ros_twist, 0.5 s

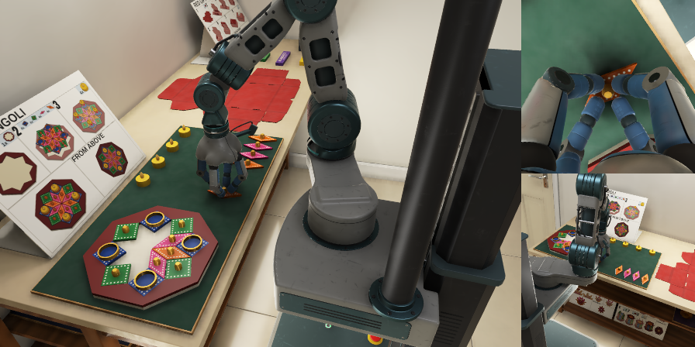R 370 -97 36, -1 0 -100, -8 100 0, 20, tips 0 -19 158, 19 0 157, 0 20 157, -19 0 158. Base. Camera 7 636 665, 27 -76 -59, -95 -31 -4

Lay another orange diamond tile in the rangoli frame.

twist: {linear: {x: 0.000, y: 0.000, z: -0.004}, angular: {x: 0.00, y: 0.00, z: 0.00}}
gripper: {position: 0.009}
thumb: {thumb_x: 0.000, thumb_y: 0.012, thumb_z: -0.001}
index: {index_x: -0.008, index_y: 0.000, index_z: 0.000}
middle: {middle_x: 0.000, middle_y: -0.010, middle_z: 0.000}
ring: {ring_x: 0.009, ring_y: 0.000, ring_z: -0.001}
cmd_vel: {linear: {x: 0.000, y: 0.000}, angular: {z: 0.000}}
